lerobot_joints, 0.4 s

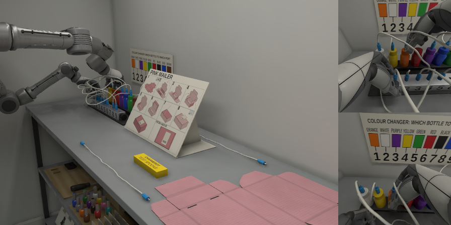R joints 87 11 -88 48 -124 40 -78, 780 183 968, 14 51 -85, 96 -26 0, 12, tips 16 31 122, 18 71 124, 7 48 77, -11 43 70. L joints 20 13 -3 103 23 -74 40, 689 228 908, 13 -52 -84, -97 -26 2, 12, tips 16 -31 122, 18 -71 124, 7 -47 79, -11 -43 70. Torso joints 790. Base. Camera -10 -1559 1361, 53 80 -28, 83 -56 -1
{"right_j1.pos": 86.6, "right_j2.pos": 10.6, "right_j3.pos": -88.1, "right_j4.pos": 48.2, "right_j5.pos": -123.5, "right_j6.pos": 40.1, "right_j7.pos": -77.6, "right_grip.pos": 11, "right_thumb_x.pos": 16.5, "right_thumb_y.pos": 31.2, "right_thumb_z.pos": 122.2, "right_index_x.pos": 17.9, "right_index_y.pos": 70.5, "right_index_z.pos": 124.1, "right_middle_x.pos": 6.8, "right_middle_y.pos": 48.2, "right_middle_z.pos": 77.5, "right_ring_x.pos": -10.7, "right_ring_y.pos": 43.3, "right_ring_z.pos": 70.5, "left_j1.pos": 20.3, "left_j2.pos": 12.8, "left_j3.pos": -2.5, "left_j4.pos": 102.6, "left_j5.pos": 22.7, "left_j6.pos": -74.1, "left_j7.pos": 39.7, "left_grip.pos": 11, "left_thumb_x.pos": 16.5, "left_thumb_y.pos": -31.0, "left_thumb_z.pos": 122.3, "left_index_x.pos": 17.7, "left_index_y.pos": -70.7, "left_index_z.pos": 123.6, "left_middle_x.pos": 7.1, "left_middle_y.pos": -46.9, "left_middle_z.pos": 78.9, "left_ring_x.pos": -10.8, "left_ring_y.pos": -43.3, "left_ring_z.pos": 70.3, "t1.pos": 789.7, "forward.pos": 0.0, "left.pos": 0.0, "turn_left.pos": 0.0}

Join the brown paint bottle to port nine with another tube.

{"right_j1.pos": 87.4, "right_j2.pos": 12.6, "right_j3.pos": -88.2, "right_j4.pos": 51.2, "right_j5.pos": -123.6, "right_j6.pos": 41.1, "right_j7.pos": -76.6, "right_grip.pos": 11, "right_thumb_x.pos": 16.3, "right_thumb_y.pos": 31.5, "right_thumb_z.pos": 122.4, "right_index_x.pos": 17.7, "right_index_y.pos": 70.9, "right_index_z.pos": 124.2, "right_middle_x.pos": 6.8, "right_middle_y.pos": 48.0, "right_middle_z.pos": 78.8, "right_ring_x.pos": -10.7, "right_ring_y.pos": 43.3, "right_ring_z.pos": 70.9, "left_j1.pos": 21.0, "left_j2.pos": 14.8, "left_j3.pos": -0.8, "left_j4.pos": 105.5, "left_j5.pos": 24.9, "left_j6.pos": -77.8, "left_j7.pos": 40.1, "left_grip.pos": 10, "left_thumb_x.pos": 16.3, "left_thumb_y.pos": -31.3, "left_thumb_z.pos": 122.6, "left_index_x.pos": 17.6, "left_index_y.pos": -70.3, "left_index_z.pos": 124.0, "left_middle_x.pos": 7.1, "left_middle_y.pos": -47.1, "left_middle_z.pos": 79.0, "left_ring_x.pos": -10.8, "left_ring_y.pos": -43.3, "left_ring_z.pos": 71.6, "t1.pos": 789.8, "forward.pos": -0.1, "left.pos": 0.0, "turn_left.pos": 0.0}
